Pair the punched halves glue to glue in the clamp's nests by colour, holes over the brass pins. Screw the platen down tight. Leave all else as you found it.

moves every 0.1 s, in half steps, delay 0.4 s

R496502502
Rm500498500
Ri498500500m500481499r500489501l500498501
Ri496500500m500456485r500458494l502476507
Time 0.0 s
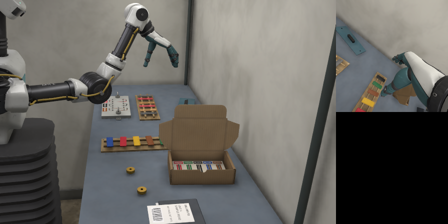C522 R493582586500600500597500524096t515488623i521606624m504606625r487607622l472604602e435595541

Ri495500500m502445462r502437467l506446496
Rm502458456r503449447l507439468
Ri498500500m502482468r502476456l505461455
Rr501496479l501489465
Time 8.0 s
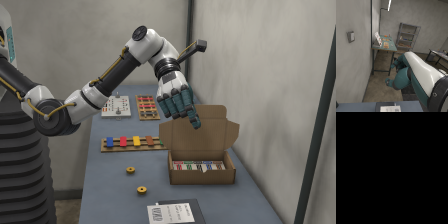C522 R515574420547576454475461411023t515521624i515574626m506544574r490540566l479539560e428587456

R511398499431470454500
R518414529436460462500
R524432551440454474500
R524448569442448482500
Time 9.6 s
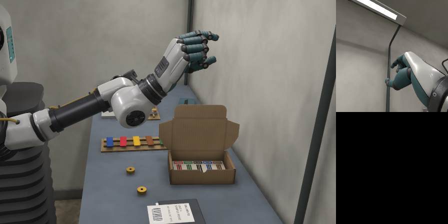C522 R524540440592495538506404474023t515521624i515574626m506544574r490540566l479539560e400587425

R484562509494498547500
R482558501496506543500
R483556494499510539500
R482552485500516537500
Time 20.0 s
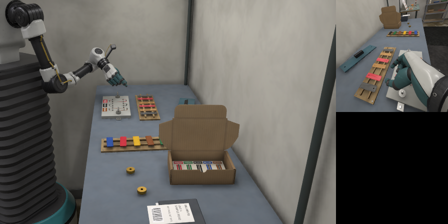C522 R450639691568573508514498401023t515521624i515574626m506544574r490540566l479539560e366626650

R540522503
R514508501500500504500
hold
R496496497500500500500
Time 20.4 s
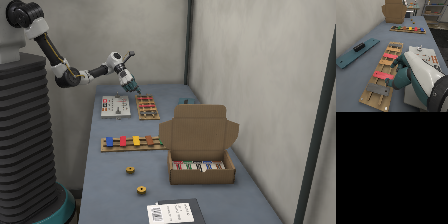C522 R467649693559581505511498401023t515521624i515574626m506544574r490540566l479539560e379620658

hold
hold
hold
hold
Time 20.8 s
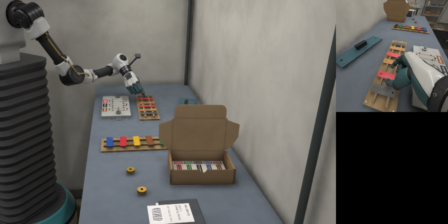C522 R470650693557582505511498401023t515521624i515574626m506544574r490540566l479539560e381619659

hold
R497496499
R497494499
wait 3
R501512497
R504524498
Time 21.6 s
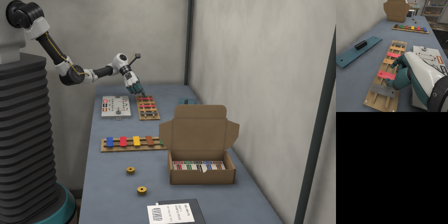C522 R470650693557582505511498401023t515521624i515574626m506544574r490540566l479539560e381619659

R504530498
R504528498
R501524497
R499516498
R497506499
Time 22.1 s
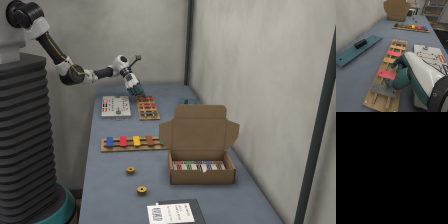C522 R471654693557582504511498401023t515521624i515574626m506544574r490540566l479539560e381619660

Rt499499501
R496504497
Rt498504501i500492500
Rt499500500i500497499
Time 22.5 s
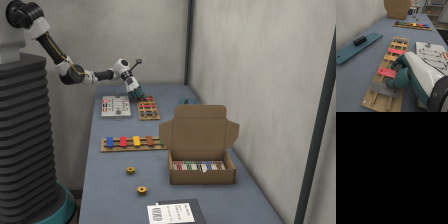C522 R471658693557582505511498401022t516522624i515574626m506544574r490540566l479539560e381619661

Rt499506499i501492498m500500498r500500498l500500499
Rt499510498i501490498m500500497r500500497l501500497
Rm500500497r500500497
Ri500495499m500500497r500500497l501501497
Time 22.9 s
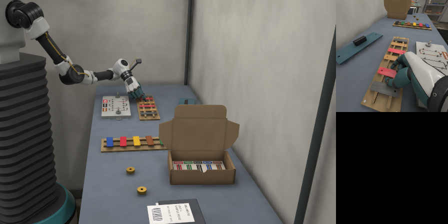C522 R471658693558582505511498401018t516523625i515569626m506544574r490540566l479539560e380619661

Rt498508499i500495499m500500497r500500497l501500497
Rm500500497r500500497
Ri501495499m500500497r500500497l500500498
Rt498509498i501493499m500500497r500500497l500500498
Rm500500497l500500498
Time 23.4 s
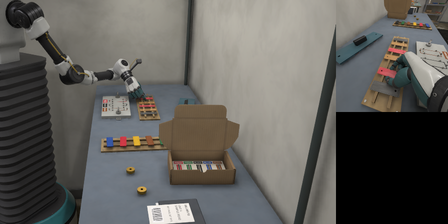C522 R471658694557582505512498401012t517527624i516564625m506544571r490540563l479540557e380619661

hold
R492492493t498508498i501494498m500501497r500501499l500501499
R480472493t498507499i501495499m500501498
R457462487t499506499i501496499m500501500r499502500
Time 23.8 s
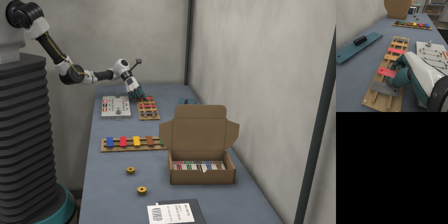C522 R471658694558582505511498401012t517527624i516564625m506544567r490540559l479540553e380619661

R421470477499498498500t500504499i500497499m500500502l500500501
R393484468t501504499m500499503r500501501
R385492465499498498500m500499503r500500502l500500502
R386496467i501495499
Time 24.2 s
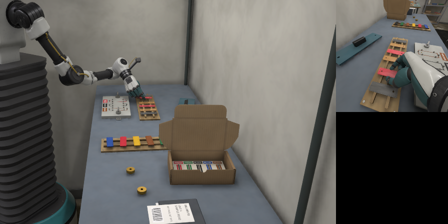C522 R468654692557582505511498401012t515528624i516564625m506545564r490541558l479541552e379620658

R390498467499498498500
R414498472
R450498484501500497500i500496499
R481498494
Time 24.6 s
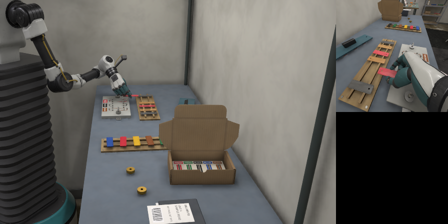C522 R446652686558581506513498401012t516528624i515565625m506544567r490541560l478541554e365627646

hold
R499500498
hold
hold
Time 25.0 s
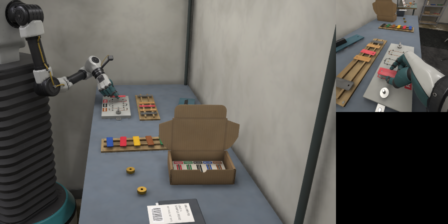C522 R435652682559581506513498401012t516527624i515565625m506544567r490541560l478541554e355629641

hold
R496508497
R496516497500502500500
R496518497
R497514499t501503499i500497499
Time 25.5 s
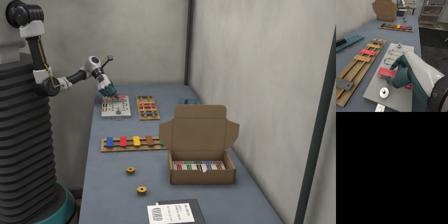C522 R435652682559581506513498401012t516528624i515565625m506544567r490541560l478541554e355629641

R497508499t500501500i500499500
Rt500499500i500501500
Rt499497500i500503500
Rt500495500i500504500
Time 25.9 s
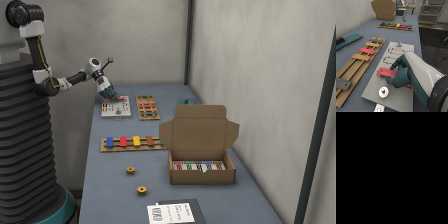C522 R435655682559581505512498401012t516528624i515565625m506544567r490541560l478541554e354629641

hold
hold
Rt499498500
Rt499498500
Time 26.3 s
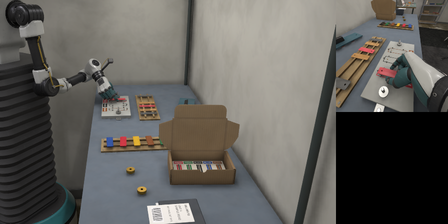C522 R435656682559581505512498401014t516526624i515567625m506544567r490541560l478541554e354629641

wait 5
R497500499
hold
Rt499499501
hold
hold
R505476493t498498500
R515458482498500501500i500501500
R543462458499502503500t499499500m500500502r500500502l500500501
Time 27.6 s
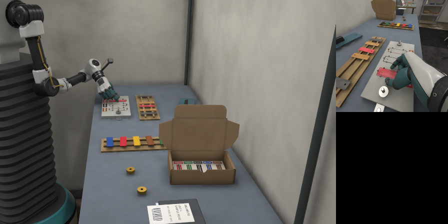C522 R435656682559581505512498401019t516523625i515570625m506544567r490541560l478541554e354629641

R566486437500502504500i500502500m500500504l500500502
R580498422498502505500m500500505
R581502419498502505500m500500502r500500502l500500502
R581502419498502505500m500500502r500500502
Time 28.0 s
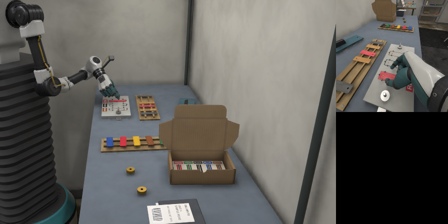C522 R439650679558581505512497401021t515521625i515570625m506544568r490541560l478541555e360628638

R581502419499502507500i500501500m500500502r500500502l500500502
R579500420499502507500r500500502
R579500420500504504500t500499500m500500502
R577500421500504504500l501499501
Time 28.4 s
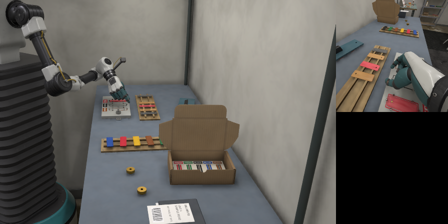C522 R456651663555584504511497401022t515521625i515572625m506544572r490541563l478541557e378617621

R571498426500502504500r500499501
R544496448
R518496474r500499501
R500496491500500500500
